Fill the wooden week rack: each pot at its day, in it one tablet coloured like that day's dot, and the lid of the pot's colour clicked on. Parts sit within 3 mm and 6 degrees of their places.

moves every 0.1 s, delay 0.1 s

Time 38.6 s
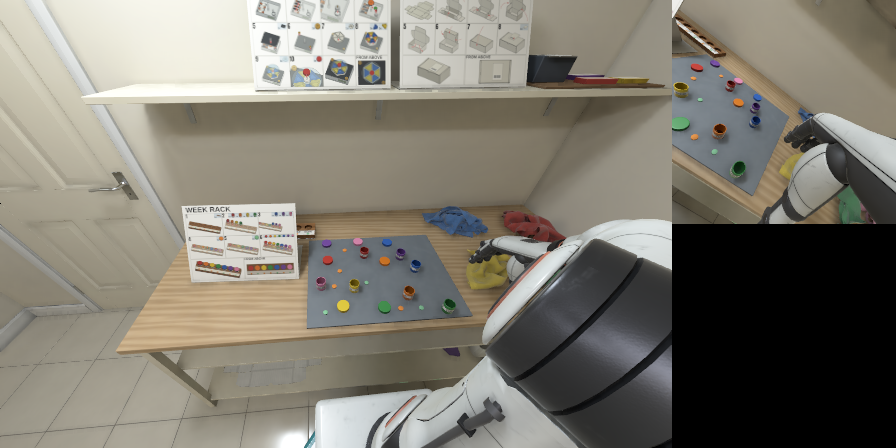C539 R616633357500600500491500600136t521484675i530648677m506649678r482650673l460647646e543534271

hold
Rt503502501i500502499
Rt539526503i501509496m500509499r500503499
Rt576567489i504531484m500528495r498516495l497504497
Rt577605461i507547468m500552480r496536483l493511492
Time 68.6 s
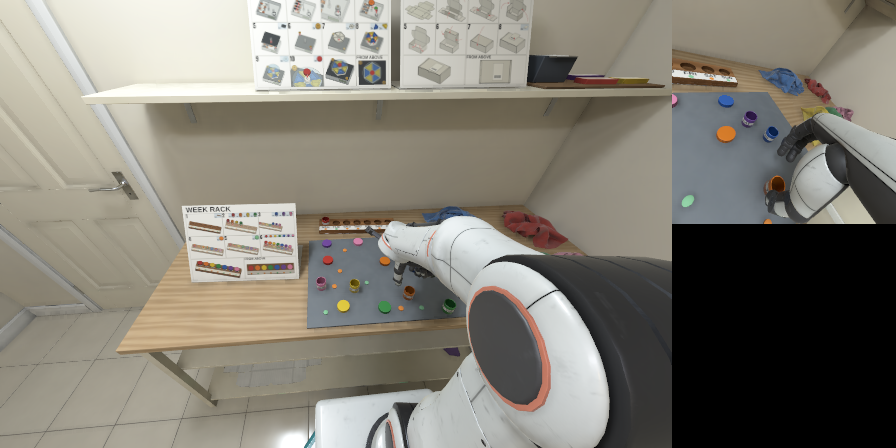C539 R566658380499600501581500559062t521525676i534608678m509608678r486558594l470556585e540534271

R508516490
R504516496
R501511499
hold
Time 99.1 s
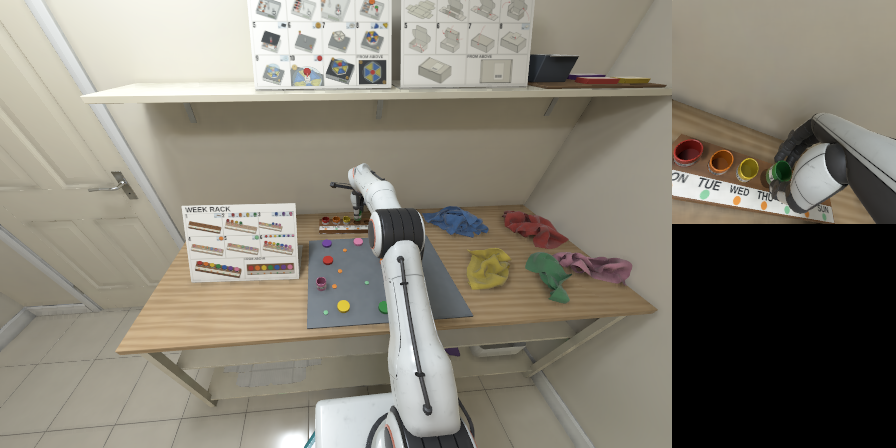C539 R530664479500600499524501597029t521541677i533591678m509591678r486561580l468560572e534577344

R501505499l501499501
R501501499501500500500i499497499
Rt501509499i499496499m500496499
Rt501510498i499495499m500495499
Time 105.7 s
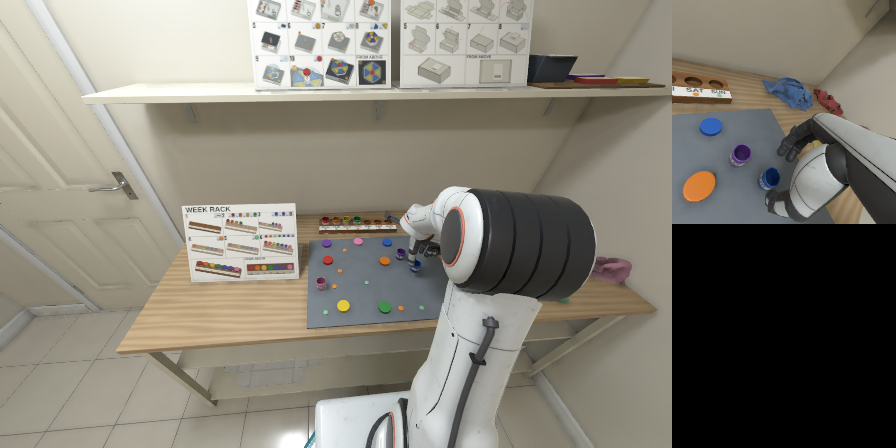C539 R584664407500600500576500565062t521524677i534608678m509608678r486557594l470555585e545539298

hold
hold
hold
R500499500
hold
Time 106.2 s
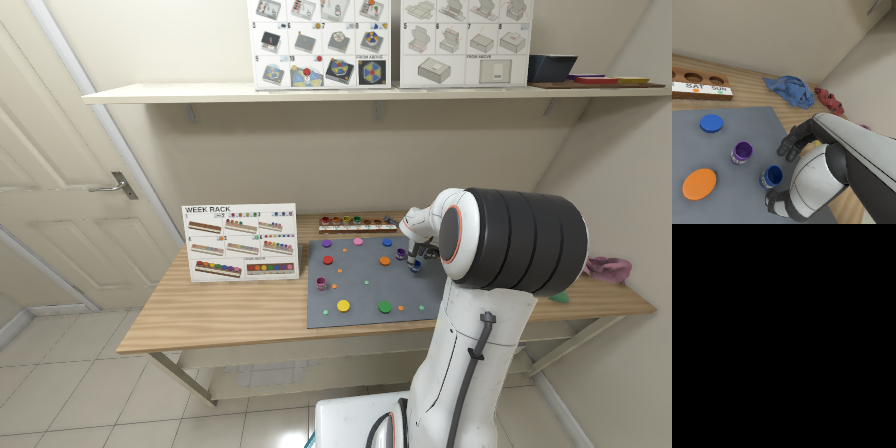C539 R584666407500600500576500565062t521524677i534608678m509608678r486557594l470555585e545539299

hold
hold
R500503499t500506500i500494500m500494500
R500507499t500512500i500489500m500488500
R500512500t500512500i500488500m500488500
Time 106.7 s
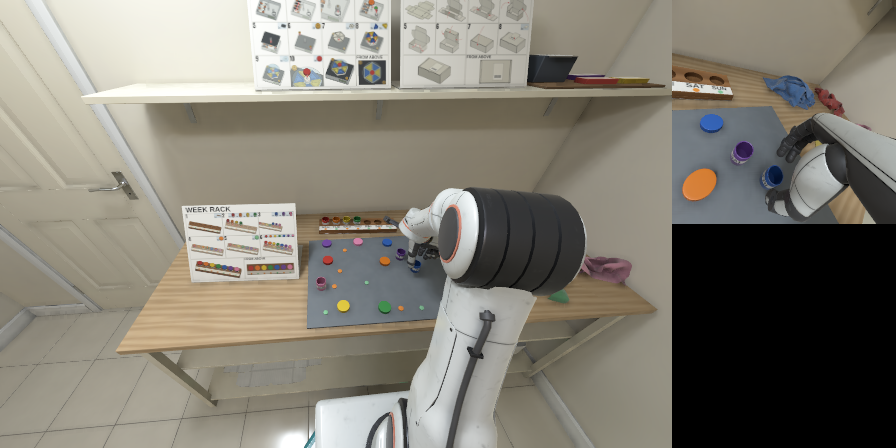C539 R584667407500600500576500565055t521528677i534604678m509604678r486557594l470555585e546540300

R500515500t500511500i499489500m500489500
R500514500t500504500i499495500m500494500
R500508499t500504500i500496500
R500503499t500503499m500498499r500500499
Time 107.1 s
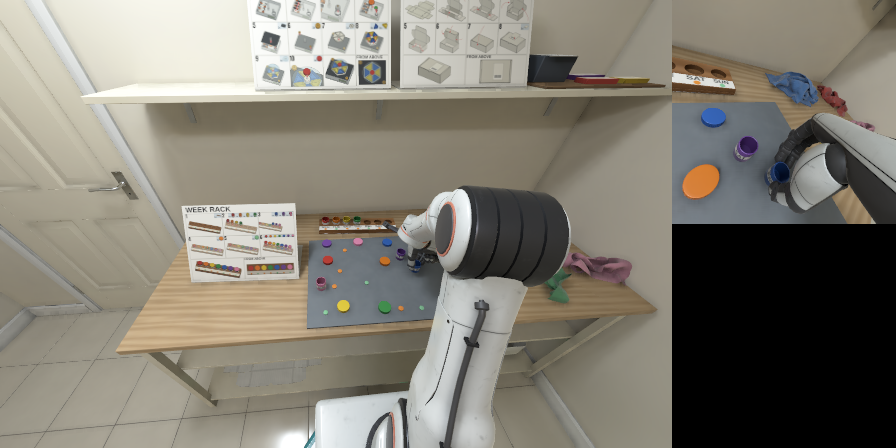C539 R584673407500600500576500565032t521539677i533592678m509592678r486557594l470555585e546541303

R500501499t501510497i500495499m499496498r500500496l500501497
Rt501515496i499493498m499493497l501500496
Rr500500496l501501496
Rt501516496i498491497m500492497r500500496l501501496
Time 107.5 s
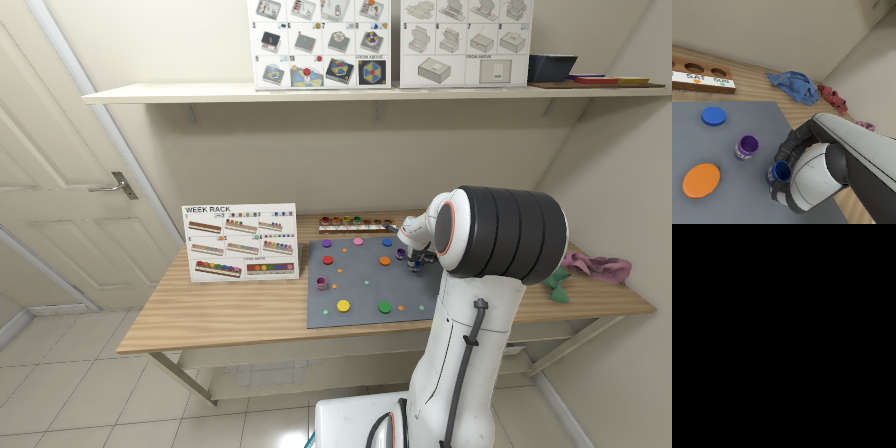C539 R584673407500600500576500565028t521541676i534591678m509591677r486557590l470556581e546541304

Rt502516496m500492498r500500496
R500498499i499492498r500501496l500501497
R500492499r499501496l500501497
R499486500t502515496i499493498r499501496l500501497
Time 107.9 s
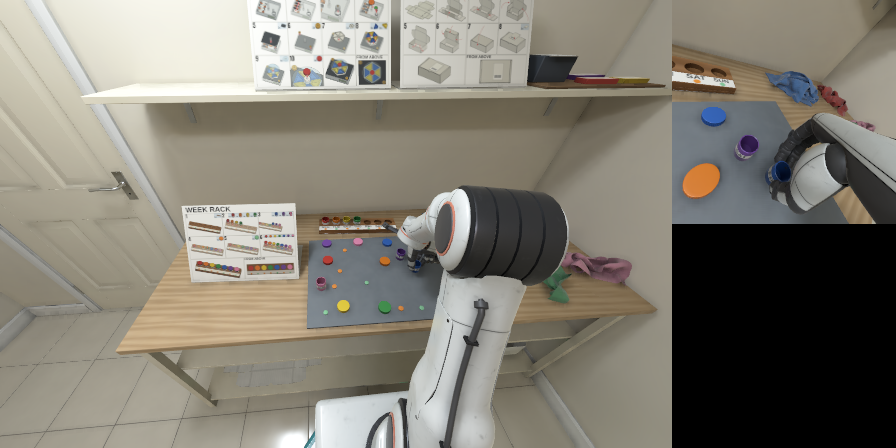C539 R584673407500600500576500565028t521541676i534590678m509590678r486558585l470557577e546541304

R497478505500499500500t502513497m500494498r499501496l500501497
R494474511500497500500t501511497i499494498r500501497l500501497
R489475521500494500500m500495498r500502498l500501498
R484480531500492500500t501510498i499495499r500502498
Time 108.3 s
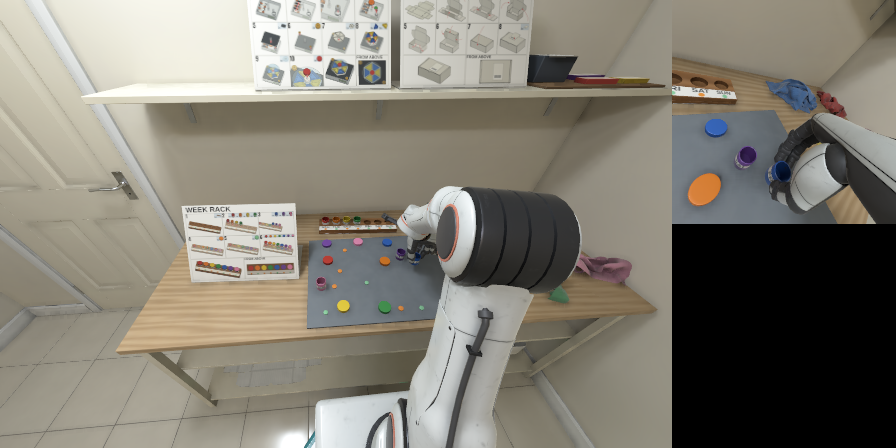C539 R582663411500600500574500567028t521541676i534590678m509590678r486558581l469559573e545540300

R479485539500490500500t501511498
R476488543500488500500t502512497i499494498r499502499
R475491544500487501500
R475493544501487501500t501510498i499495499
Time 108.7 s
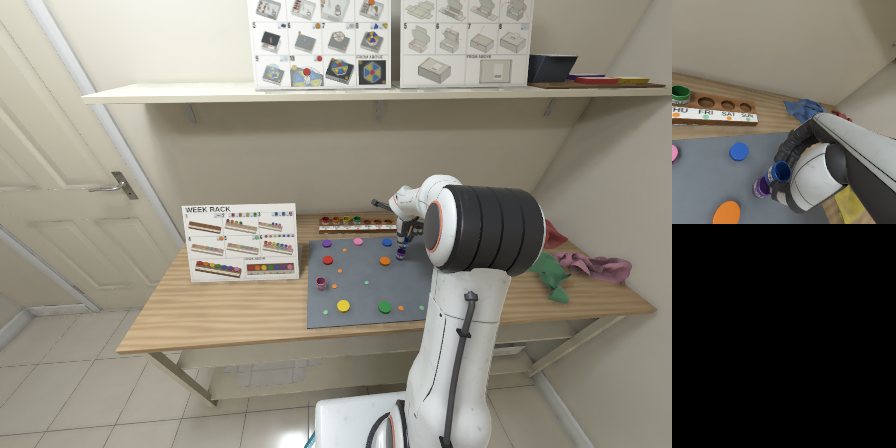C539 R572658428501600499562500578028t521541676i534590678m509590678r486561580l469559572e544543307

R475496545501487500500
R475498544501487500500t501512497i499493498
R475499544502488501500t501512497i499494498
R475499544502488501500t501510498i499495499m500496499
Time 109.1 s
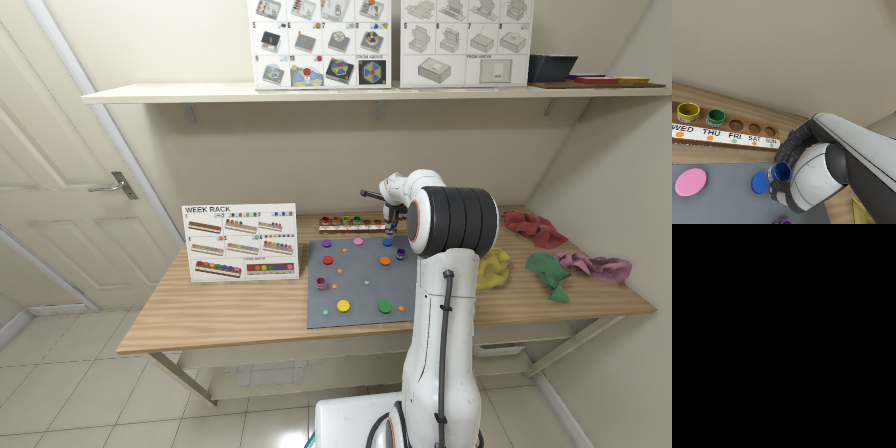C539 R561657448501600498546501589028t521540676i534590678m509590678r485561580l469559572e543550320

R475501544502488501500
R475501544502489501500
R477501540502491500500t501509498
R480501535502493500500t501507499i499496499m500497499
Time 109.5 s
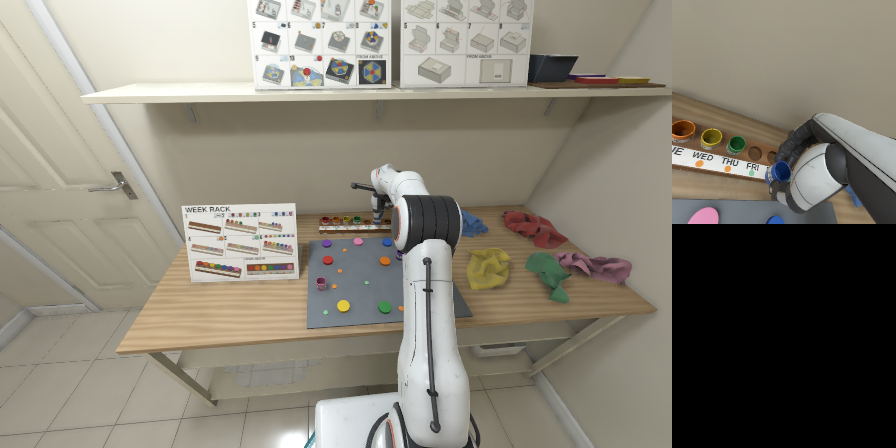C539 R550657467500600498530501595029t522541677i534591678m509591678r485561580l469559572e542562333

R484505529502496501500t500506499
R490510521502498501500t500505499i499497499r500500501l501500501
R494515512t500504499m500498499r500499502l501499502
R497518505r500499503l501499503
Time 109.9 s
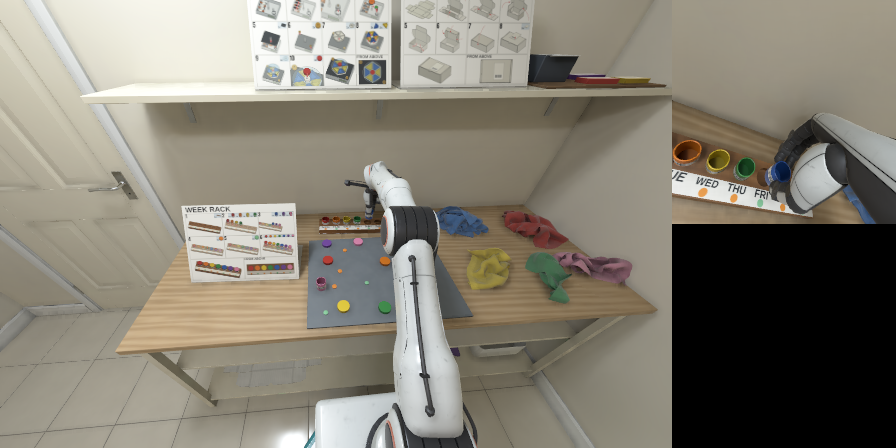C539 R544661478500600499524501597029t521540677i533591678m509591678r485561580l469559573e540574343

R500516502501500500500i500498499r500499503l501499503
R501509500t501507498i500497499
R501503499t501508498i500496499m500497499r500500499l501500499
Rt501510498i499495499m500496499r500501497l500501498
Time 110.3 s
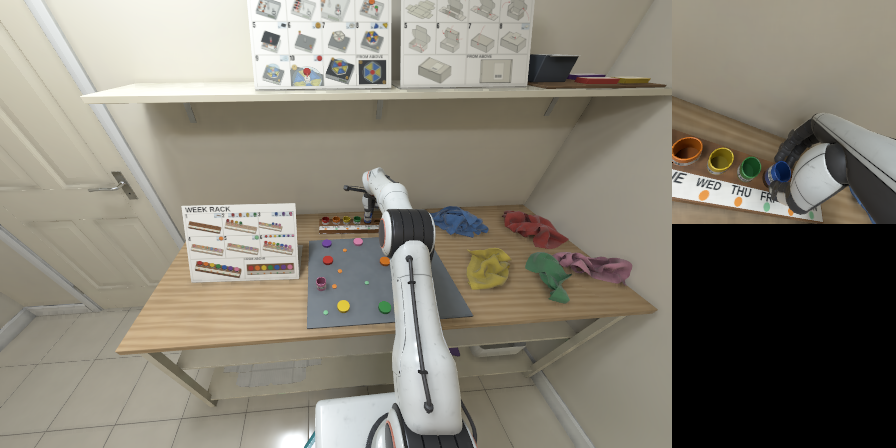C539 R543667479500600500524500597029t521540676i534591678m509591678r486560584l469558576e540577345

Rt501513497i499493498m500494498r500501497l500501497
Rr500501498
Rr500501498
Rt501511497
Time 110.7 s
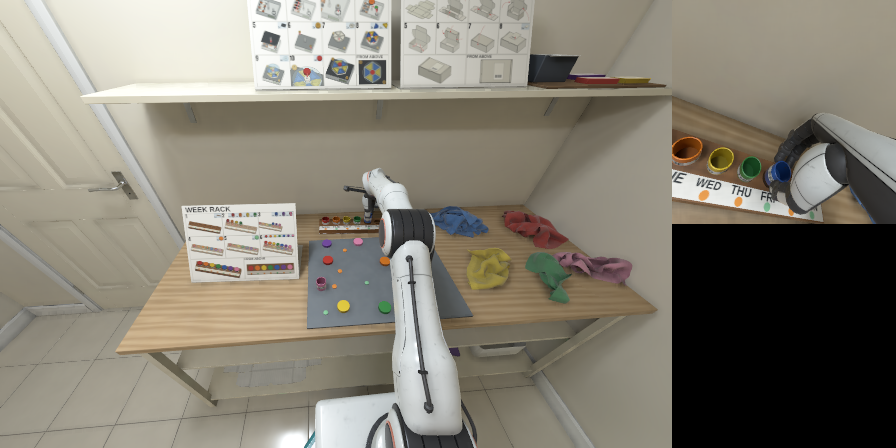C539 R543667479500600500524500597028t521541676i534590678m509591678r486561580l469559573e540577345

hold
Rm500495498
hold
Rt501512497
Rt501513497m500494498
R501500499
R501501499
R501503499t502513497
R500504500
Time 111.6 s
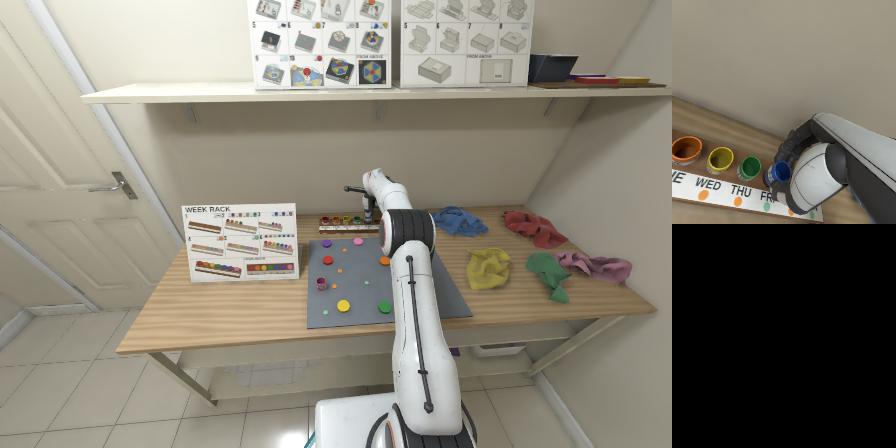C539 R544667479500600500524500597028t521541676i534590678m510590678r486561580l469559573e540577345

R500504499
R500503499
R500503499
R500504499
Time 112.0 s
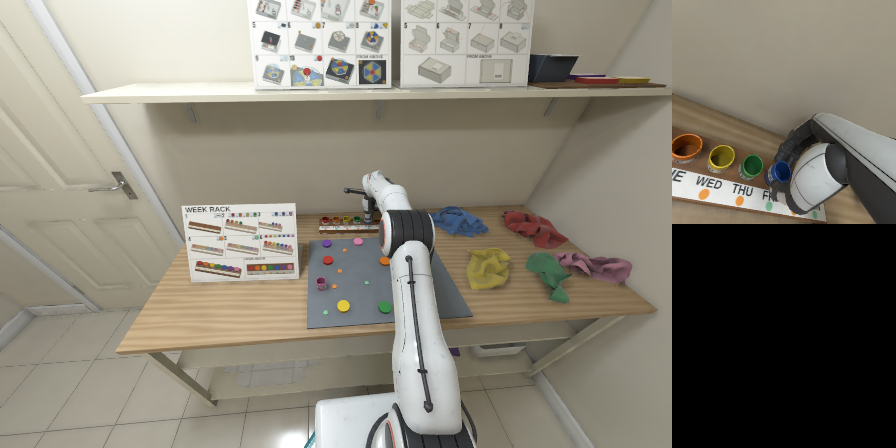C539 R543669479500600500524500597028t522541676i534590678m510590678r486561580l469559573e540578345

R501504499
R501503499
R500504499
R500504499
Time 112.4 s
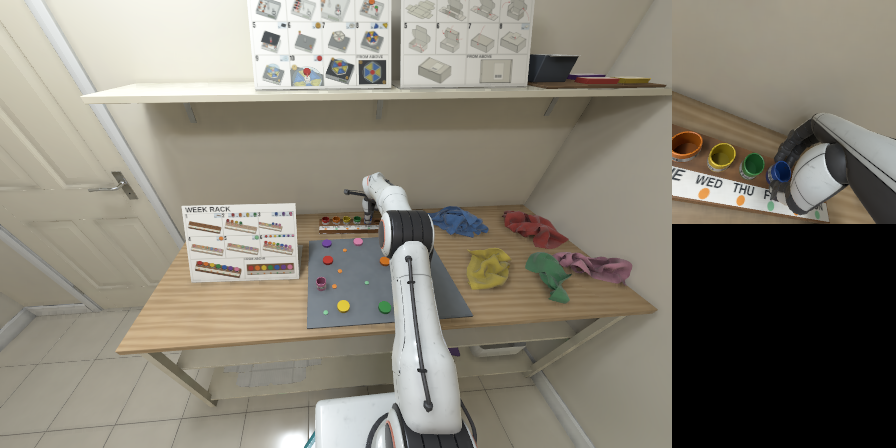C539 R544671480500600500524500597028t522541676i534590678m510590678r486561580l469559573e540579346

hold
hold
Rt501509498i499495499m499496499
R500500499500501500500t500503500i500498500m500499500
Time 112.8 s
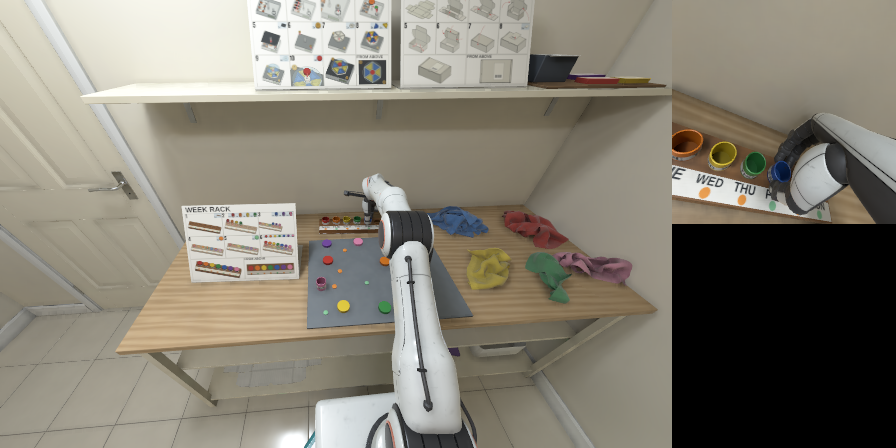C539 R544673480500600500524500597028t522541676i534590678m510590678r486561580l469559573e540579346

R500500499500502500500t500499500i500501500m500501500
Rt500499500i500501500
R500500499500501500500t500499500i500502500m500502500
R500498499500502500500t500498500i500503500m500503500
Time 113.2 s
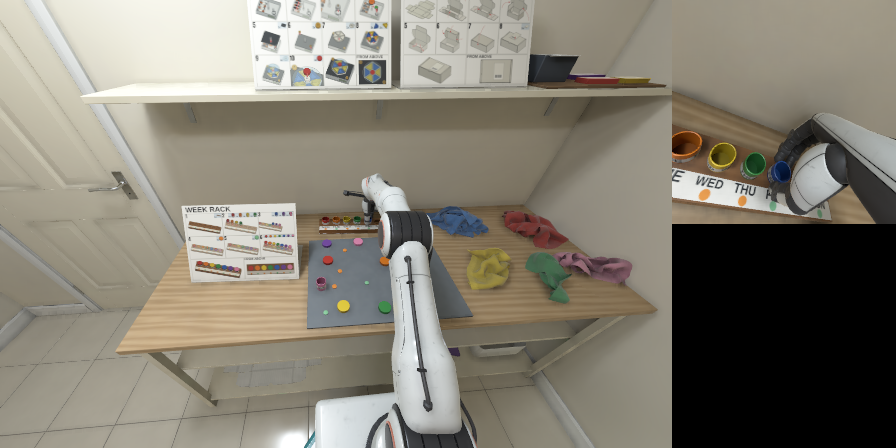C539 R544673480500600500525500597032t521539677i534591678m509591678r486561580l469559573e540579346

R500491499t500494500i500506500m500508500r500499502l500499502
R501483498t500489500i500511500m500512500r500500505l501498505
R503478495500501500500t500488500i500513500m500513500r500499506l500499504
R505477489500503500500t500492500r500499504l501498507
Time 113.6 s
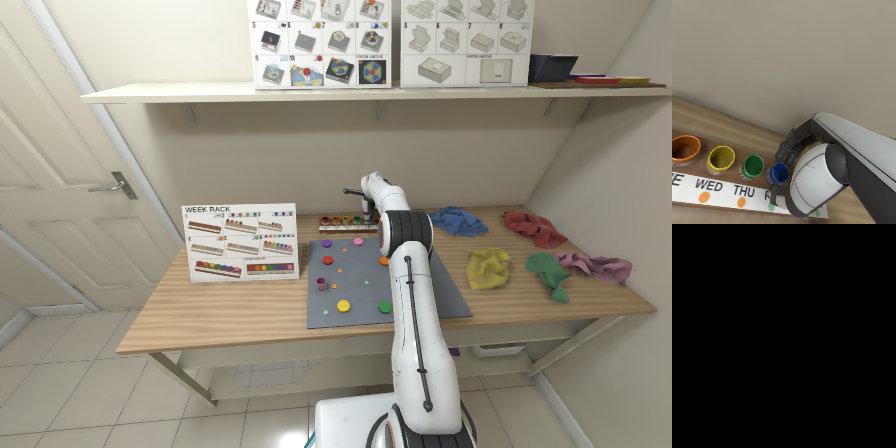C539 R544670479500600500527500596046t521532677i534599678m509600678r486560582l469558575e539578345

R511483478500505500500r500496506
R516489468500507500500t500499500r500498507l501499505
R521494458500509500500r500498505
R523495453499511500500r500500503l501500502
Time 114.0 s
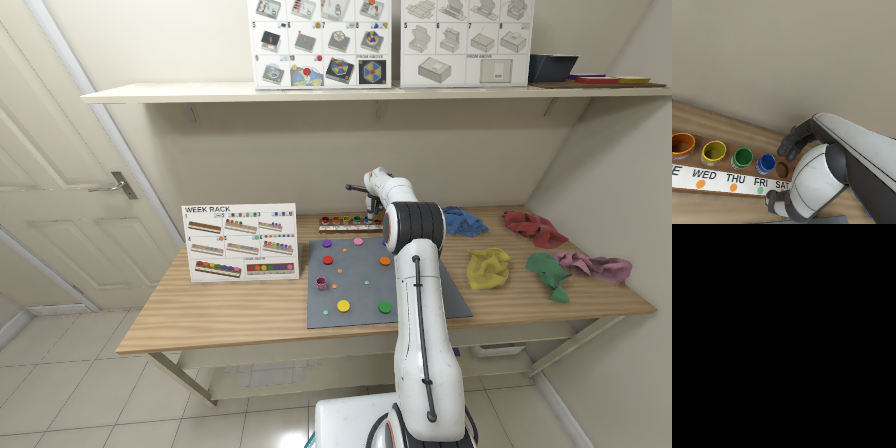C539 R548663471500600501534499594062t521525677i534608678m509608678r486557590l469556582e540567338

R525495450499512500500
R526494449499513500500
R526494448499513500500l500500501
R525495451498512499500
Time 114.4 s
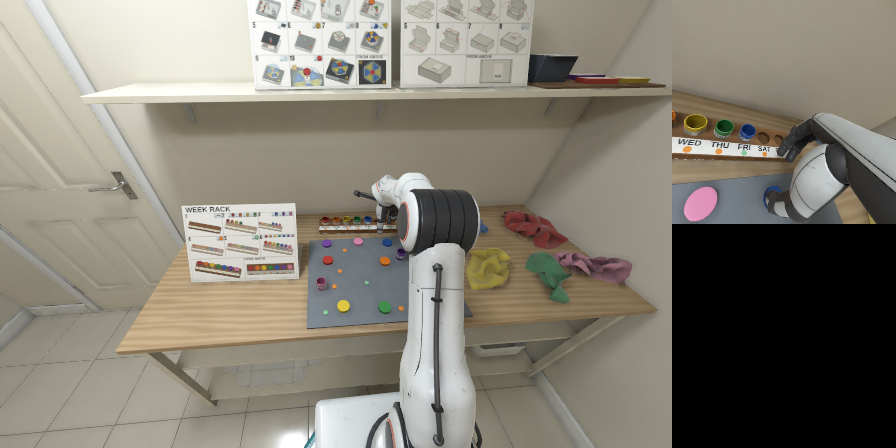C539 R558660450499600502550499586062t521524677i534608678m509608678r486557593l470556584e542553323

R524496454498511499500
R520496460498509500500
R516499468498506500500
R513503476498504499500
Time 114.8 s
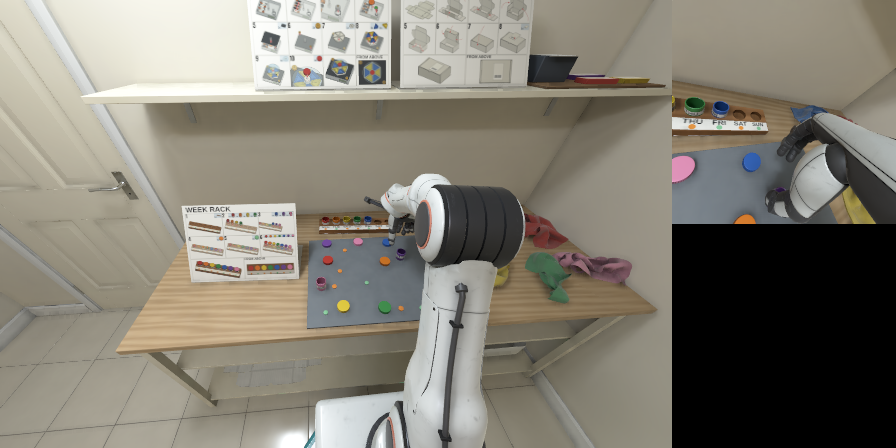C539 R568658431499600502564499577062t521524677i534608678m509608678r486557593l470556585e543544310

R508511484
R504517491
R501517496
R500510499
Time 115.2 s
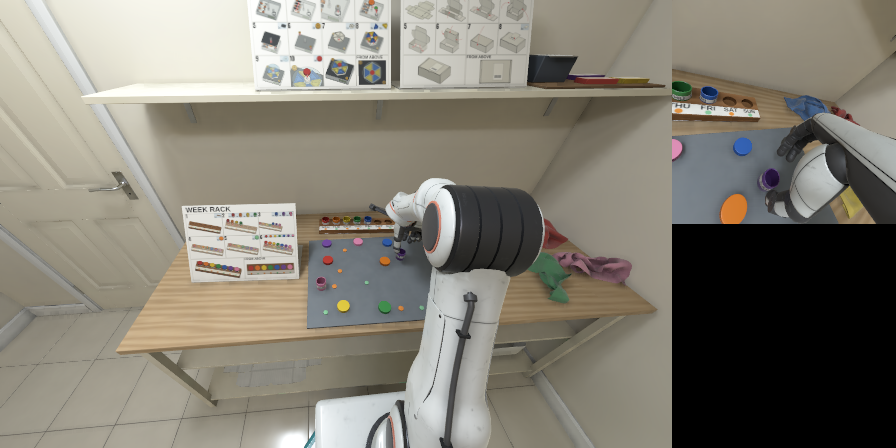C539 R572663423500600500566500575062t521524677i534608678m509608678r486557593l470556585e544543307

R500504500
hold
hold
hold
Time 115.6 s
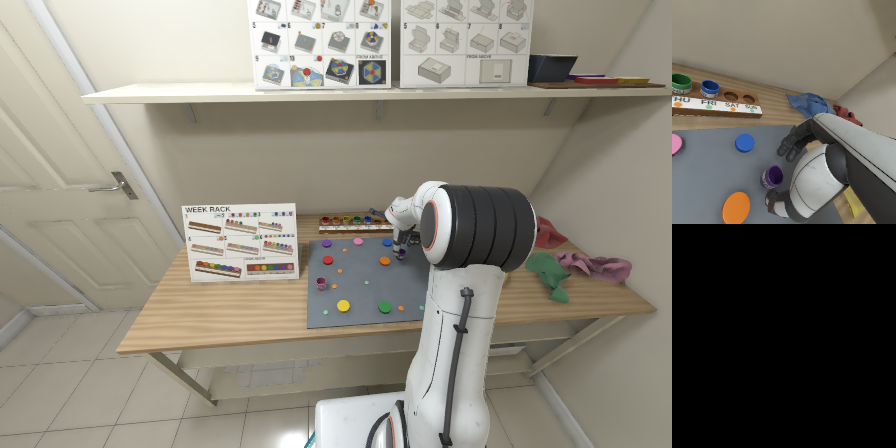C539 R572666423500600500566500575062t521524677i534608678m509608678r486557593l470556585e544544309

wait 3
R500507499t500506500i500494500m500494500
R501514499t500511500i500489500m500489500
R501517498t500512500i500488500m500488500
R501514499t500511500i499489500m500488500
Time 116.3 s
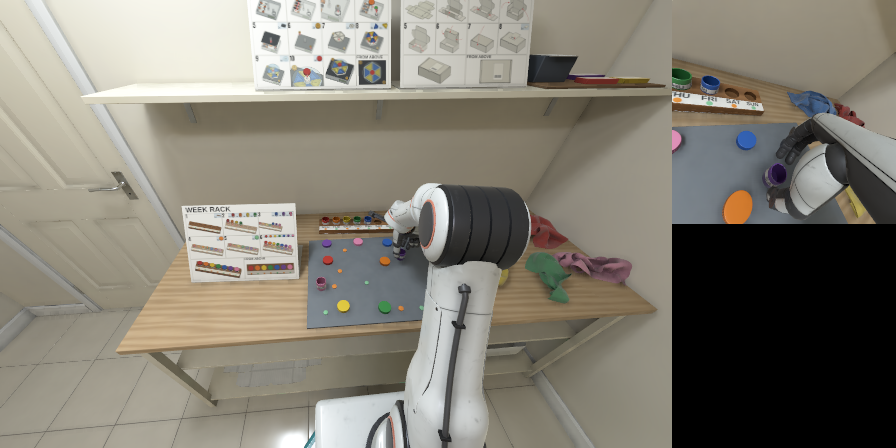C539 R572670423500600499566500575046t521532677i534599678m509600678r486557593l470556585e544545311

R500508499t500508500i499495500m500495500
R500501499501501500500t500503500i500496500m500496500
hold
Rt501507498i500495499m499495498r500500498l500500498
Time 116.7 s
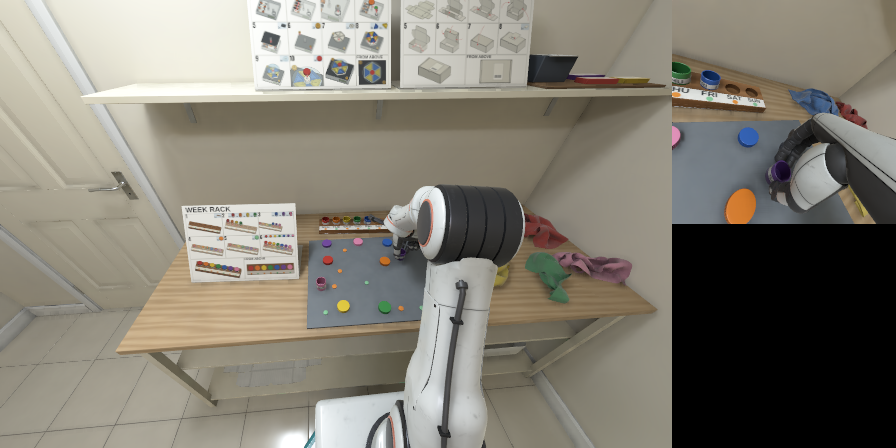C539 R572673423500600500567500574031t521540677i534592678m509592678r486557593l470556585e544546313

Rt501514496i499493498m499493497r500500496l501500496
Rt501514496r500500496l501501496
R500498499t501514497i499492498m500492498r500500496l501501496
R500492499t501515497r500500496l501501496
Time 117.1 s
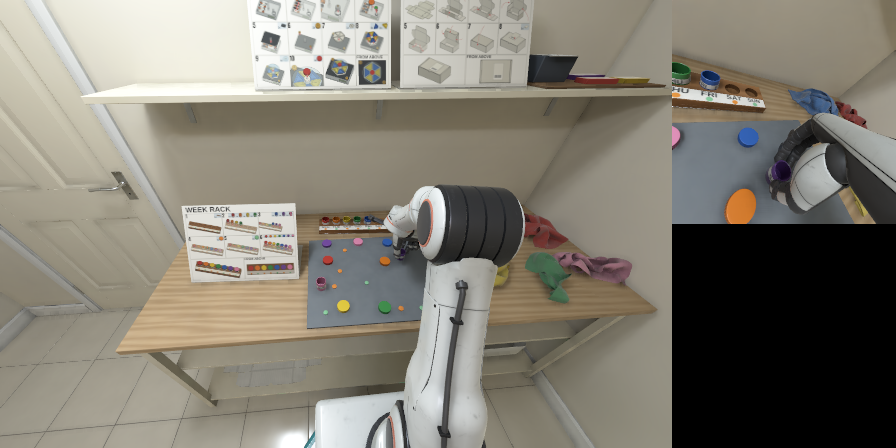C539 R572673423500600500567500574028t521541676i534591678m509591678r486557589l470556581e544546313

R500484500500499500500t501515496m500492497r500501496
R498479505500497500500t501513496m500493497r500501496l500501497
R496480512500496500500t501509498i499495499m500495498r499501496l500501497
R493485525500494500500t500507498i499496499m500496499r499501496l500501497
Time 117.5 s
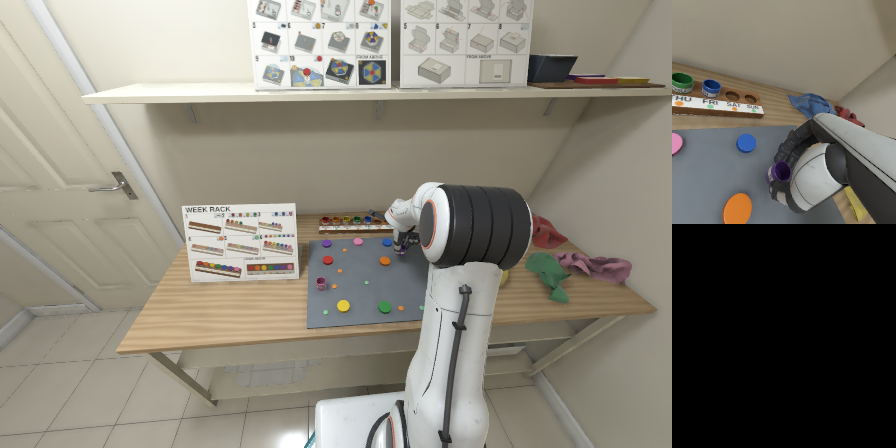C539 R572667425500600500565500576028t521541676i534590678m509590678r486558584l470558576e544544310

R490490537500491500500l500501497
R487493544500489500500m500497499r500502498
R486493546500488501500r500502498l500501498
R487493545501488501500t501510498i499495499m500495498
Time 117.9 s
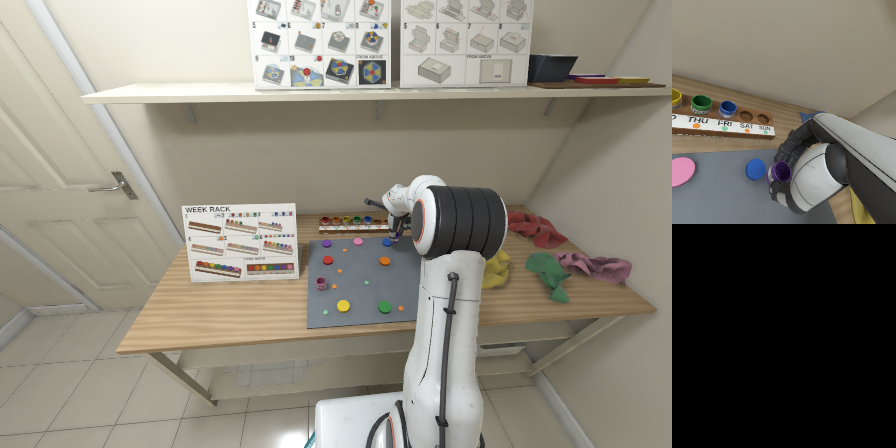C539 R567663441500600499554500584029t521540676i534590678m509590678r486559581l469559573e544549318

R488493545501487500500t501511498r499502499
R488493543501488500500
R488493544502488501500i499495498
R488494542502490501500t501509498
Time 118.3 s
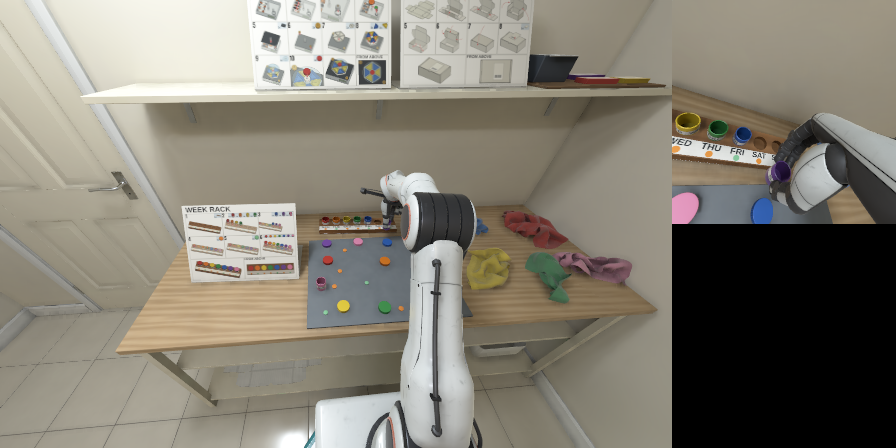C539 R561660461500600498537501593029t521540676i534590678m509590678r485561579l469560572e545559330

R489494539502491500500t501507499i499496499m500496499
R491497532502493500500m500497499
R494503523502496501500t501509498m500496499
R497512515501498501500t500507498m500497499
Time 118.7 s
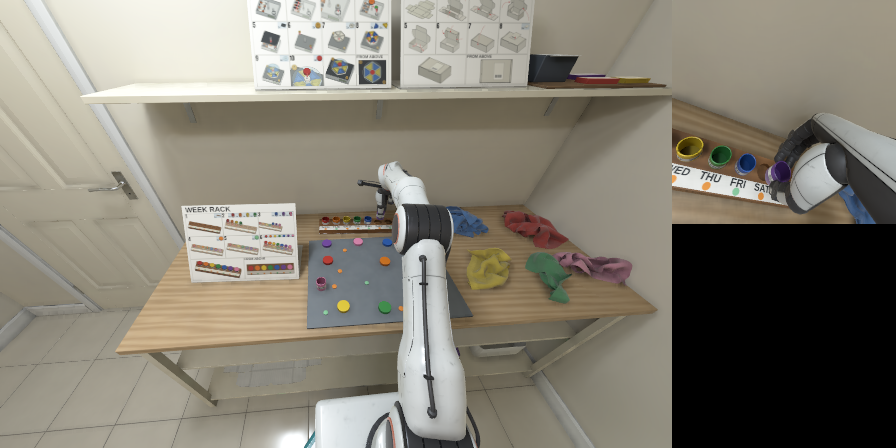C539 R557659476500600499525501597029t521540677i534590678m509590678r485561579l469560572e545572341

R498518507501499500500t500506499i500497499l501500501
R500517502t500504499m500498499r500499501l501499502
R500510500r500499502
R501504499i499498499r500499502l501499502
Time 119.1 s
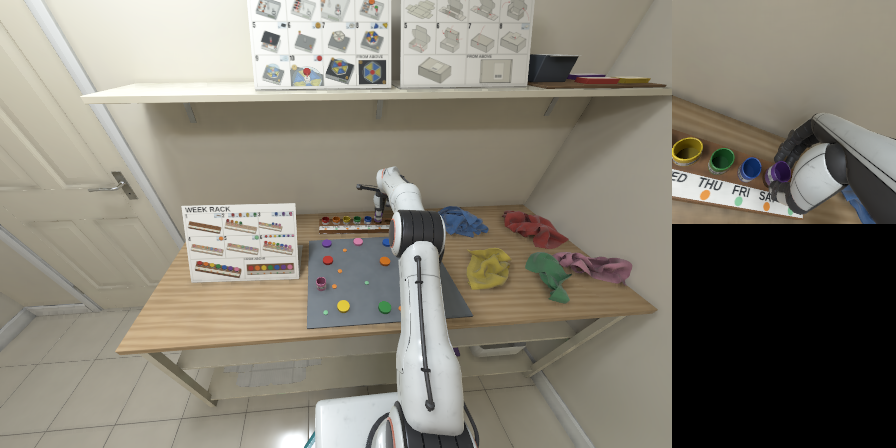C539 R556666480500600499524501597030t521539677i534590678m509590678r486560581l469559573e545578345

Rt500507498i499497499m500497499
Rt501509498i499496499m500496499r500501499
Rt501512497i499495499m499495498l500501499
Rt501514497i499493499m499494498r500501498
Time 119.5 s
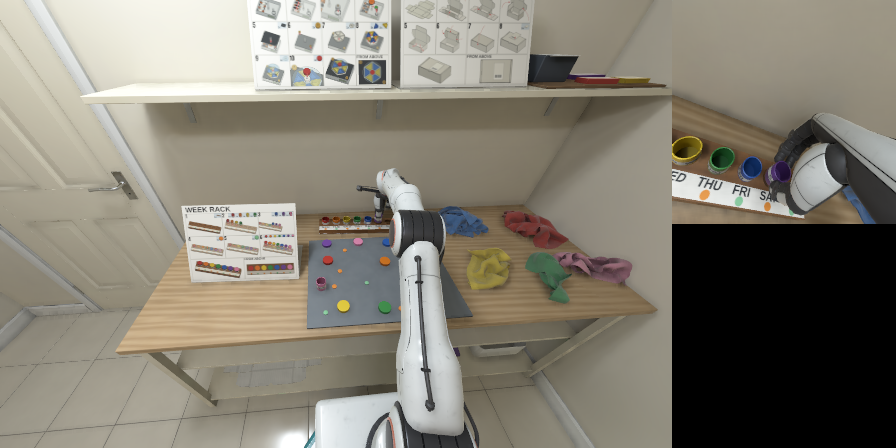C539 R556667480500600500524500597029t521540676i534590678m509590678r486560582l469558574e545579345

Ri499493498l500501498
Rr500501498
Rt500511498i499494498
Rt500509498m500495498
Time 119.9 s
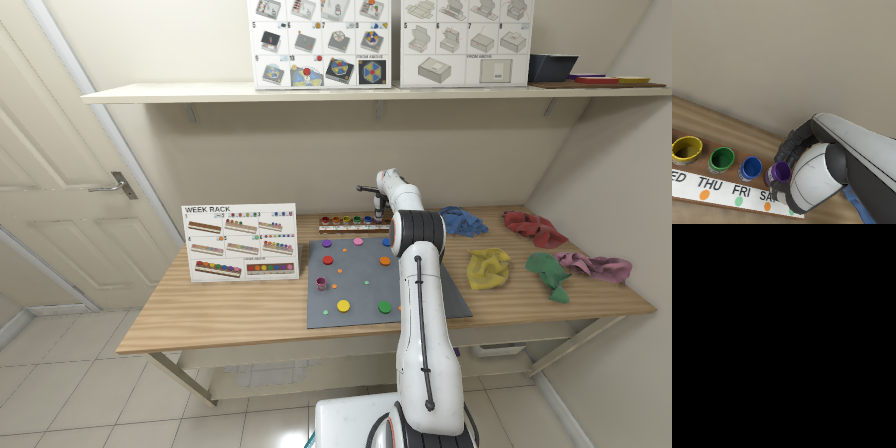C539 R556667480500600500524500597028t521541676i534590678m509590678r486561580l469560572e545578345

Ri499495499
Rt501507498i499496499m500497499
R500500500
R500501500t500506499i500497499
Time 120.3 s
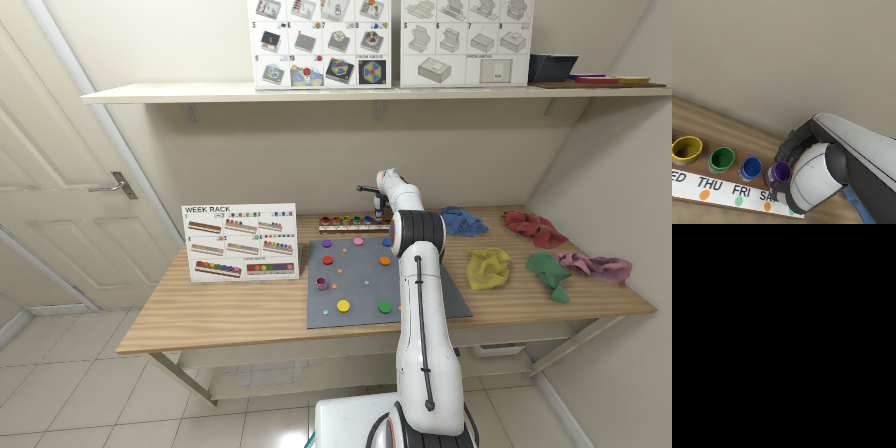C539 R556667480500600500524500597029t521540676i533590678m509590678r486561579l469560572e545578345

R501502500t500509498i500496499m500496499
R501503499t500511498i499495499
R500504499
R500504499t501509498
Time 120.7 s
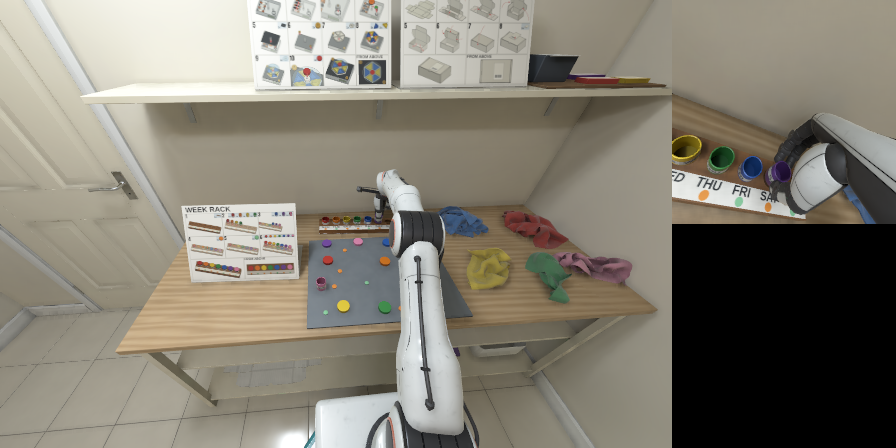C539 R557669480500600500524500597029t521541676i534590678m509591678r486561579l469560572e545579346

R500504499t501507498
R500504499t501505499i500496499m500497499
R500504499t500504499i500497499r500499501l501499501
R500504499r500499502l501499502
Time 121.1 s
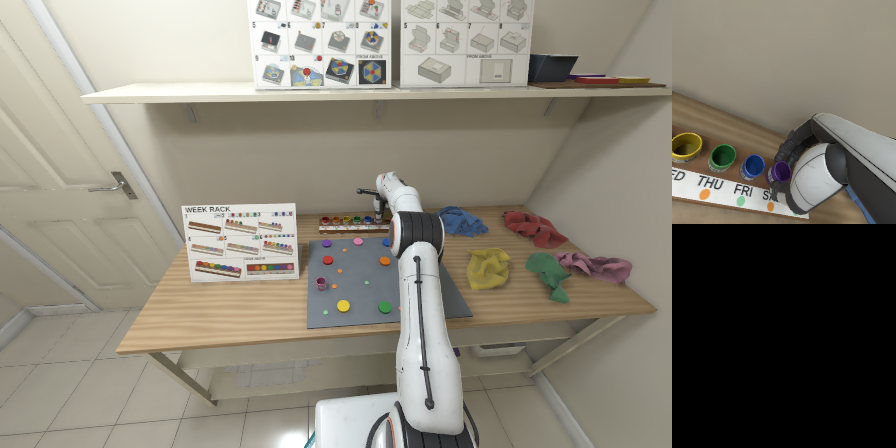C539 R556671480500600500524500597029t521540677i534590678m509590678r486561579l469560572e545580346

R500504499r500499503l501499503
R500503499t501507499
R500501499t501508498i499497499r499500500l501500500
Rr499501498
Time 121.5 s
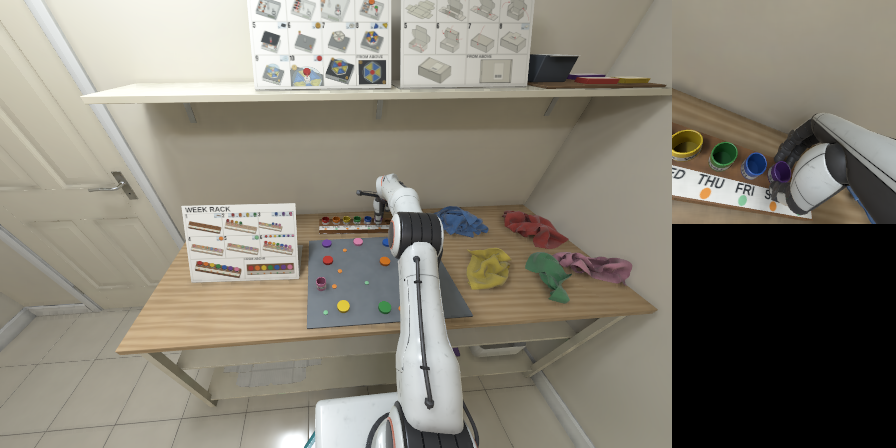C539 R556673480500600500524500597029t521540677i534590678m509590678r486560583l469558575e545581346

Ri499496499l500501498
Rt500508498i499495499m500496498r500501498
Rt500507499i499496499r500500499
Rt500502500i500499500m500499500l501499501
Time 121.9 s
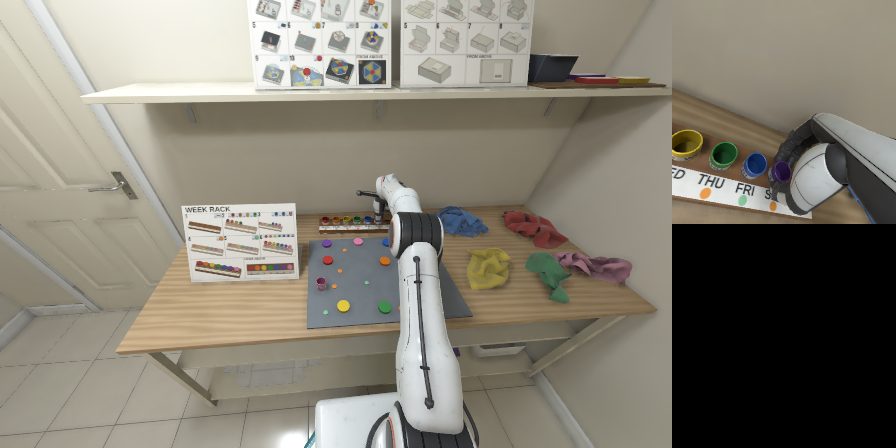C539 R556673480500600500524500597029t521540676i533590678m509590678r485561580l469559573e545581346

R500499499500501500500t500499500i500501500m500501501r500500501
R500499499500502500500i500502500m500502501
R500499499500502500500t500498500i500502500m500502500
Rt500498500i500503500m500503500
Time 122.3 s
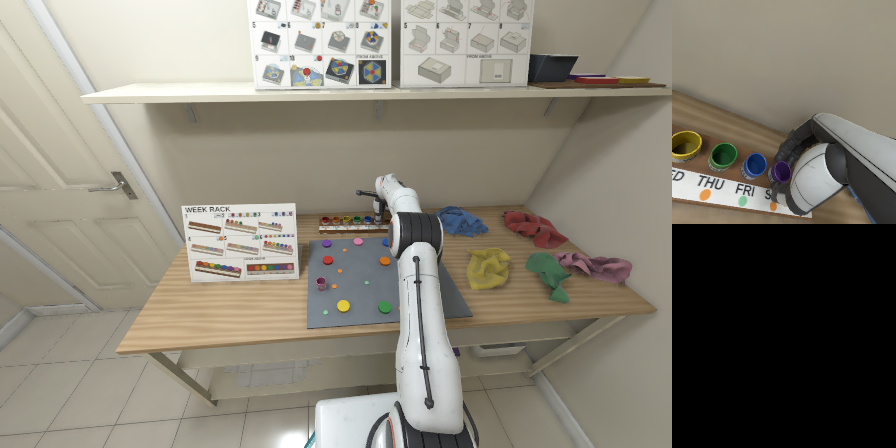C539 R557673480500600500526500597032t521538676i533592678m509592679r486561581l469558574e545581346

R500498499500501500500t500495500i500506500m500507500r500499502l500500502
R500491499t500490500i500511500m500512499r500497504l500499502
R499484498t501488500i500513500m500513499r500499504l501496505
R496478494t501492500r500499503l501497505
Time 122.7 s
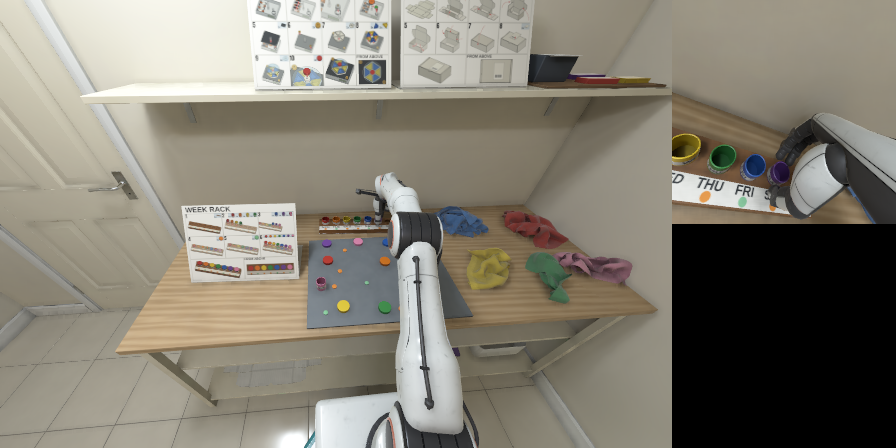C539 R556671480500600500527500596050t521531677i533601678m509602678r486558585l469557576e545580346

R492479487r500500503l501498504
R484484476t500499500r500500503
R478491466500500500500r500500503l501500503
R472495459r500500503
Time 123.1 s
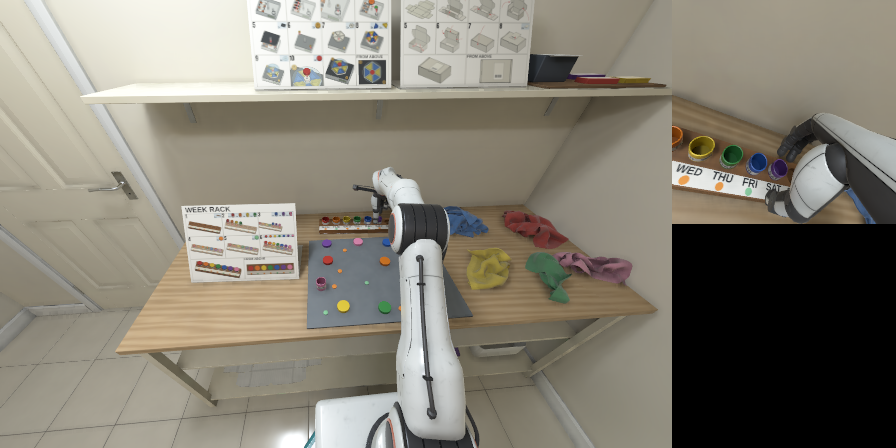C539 R551663473500600500527500596062t521525677i533608678m509608678r486558589l469554581e543571341

R469496455r500500503
R469496454r500500503l500501502
R469497454499499500500r500499502
R468497454
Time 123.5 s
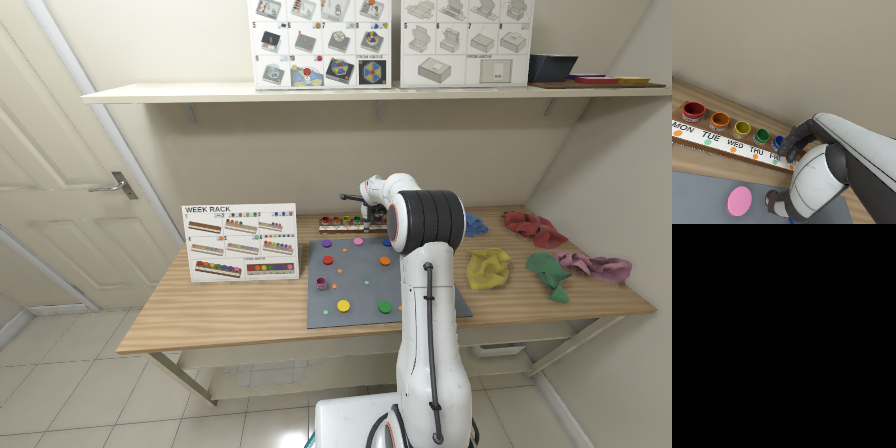C539 R538661454500600501527499596062t521525677i533608678m509608678r486558593l470555584e538556327

R468497455r500499501
R468497454
R469498454498499500500
R469498454
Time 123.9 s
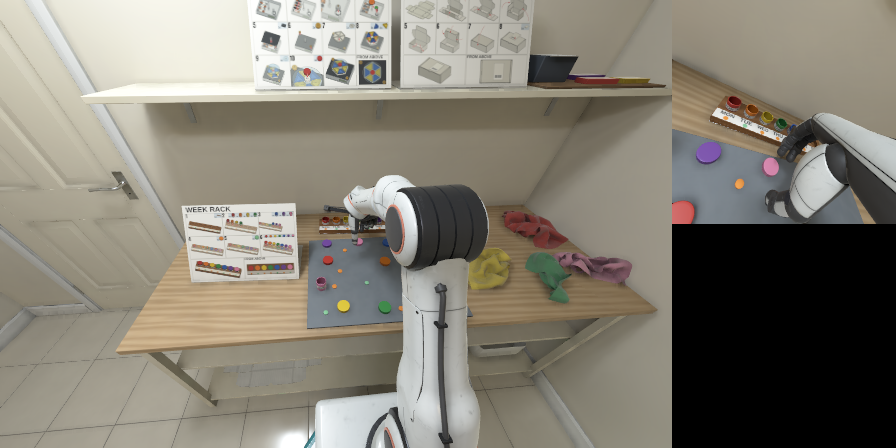C539 R524660434500600502526498597062t521525677i533608678m509608678r486557594l469555585e534545312

R468497454
R468497454
R469498455499499501500
R468498454
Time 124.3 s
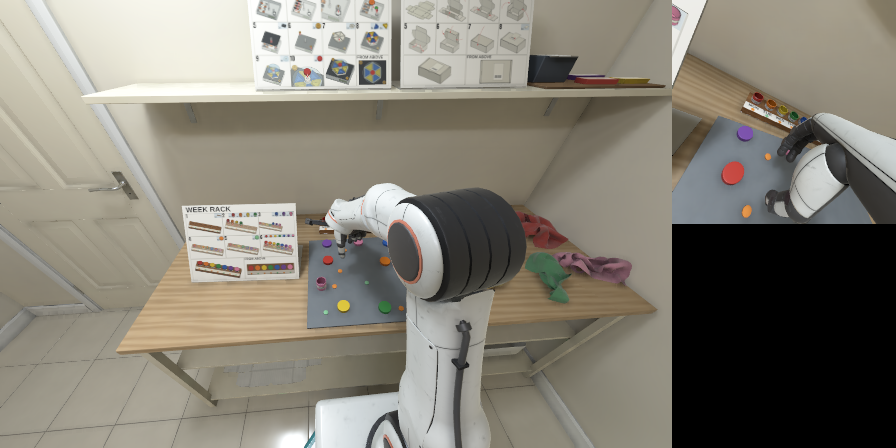C539 R511659415501600501525499597062t521525677i533608678m509608678r486557594l469555585e532539298

R468497454
R470497457
R472499459
R476502465498499500500
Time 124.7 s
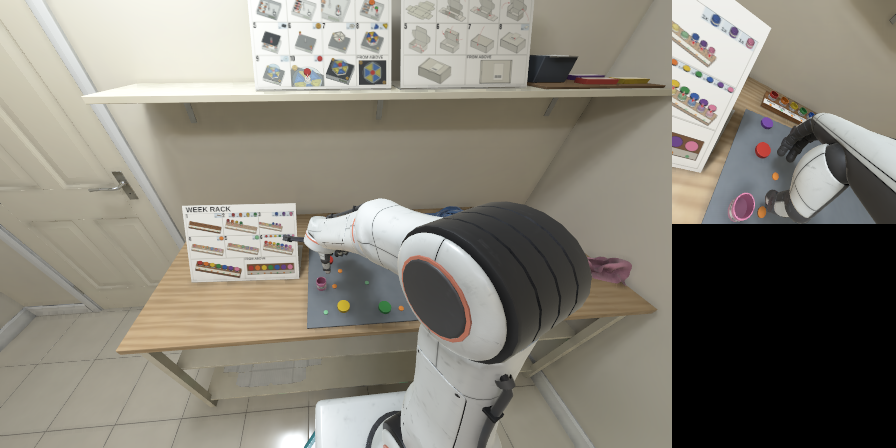C539 R497658396500600502525498597062t521525677i533608678m509608678r486557594l469555585e532536285

R481505473
R488512483
R494517491
R497516496
